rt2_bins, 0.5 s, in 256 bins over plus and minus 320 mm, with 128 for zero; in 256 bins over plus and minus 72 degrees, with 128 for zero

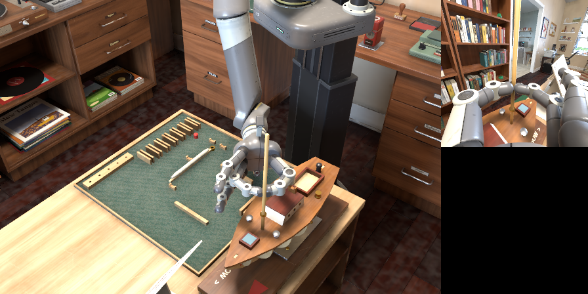R 496 561 1074, 42 91 0, 91 -42 0, 0, tips 0 -14 158, 30 95 176, 0 9 160, -30 95 177. Base. Camera 888 1158 1806, -34 -69 -64, -89 46 -2

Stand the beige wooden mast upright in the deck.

0 128 128 123 128 128 128 254 128 128 128 128 128 128 128 128 128 128 128 128 128 128 128
